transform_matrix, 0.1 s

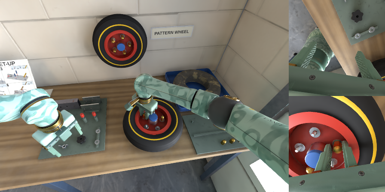R 512 -73 100, 1 0 -100, 73 69 0, 23. L 374 228 187, 0 0 -100, 77 -64 0, 87. Base. Head -9 47. Camera 110 -11 676, 67 -10 -73, -15 -99 0
right matrix: -0.689 0.725 0.005 0.512 0.725 0.689 -0.003 -0.073 -0.006 0.001 -1.000 0.100; gripper: 0.023
left matrix: 0.636 0.772 -0.005 0.374 0.772 -0.636 -0.003 0.228 -0.005 -0.002 -1.000 0.187; gripper: 0.087
base: 0.000 0.000 0.000
head: -0.151 0.822

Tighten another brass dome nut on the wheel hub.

right matrix: -0.956 0.293 0.006 0.512 0.293 0.956 -0.001 -0.075 -0.005 0.001 -1.000 0.100
left matrix: 0.636 0.772 -0.005 0.374 0.772 -0.636 -0.002 0.227 -0.005 -0.003 -1.000 0.187
head: -0.154 0.821
